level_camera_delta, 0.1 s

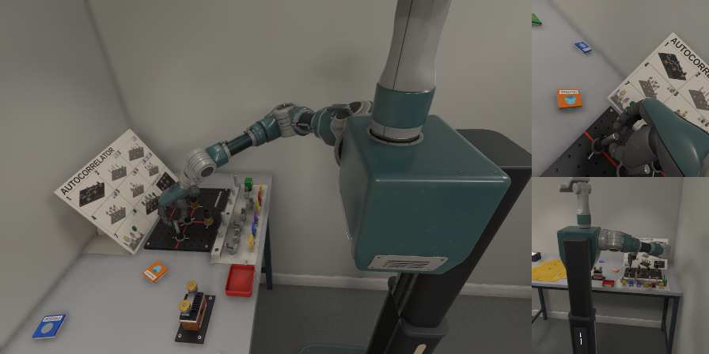R -326 603 644, -6 100 -3, -99 -6 -16, 20, tips 15 30 124, 24 66 126, 6 64 126, -10 41 62, -22 40 56. Base. Camera 698, -3 57 82, 100 5 0

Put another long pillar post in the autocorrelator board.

R520470506501499499506t500497500i500502500m500503500r499501502l501500502 B500500500
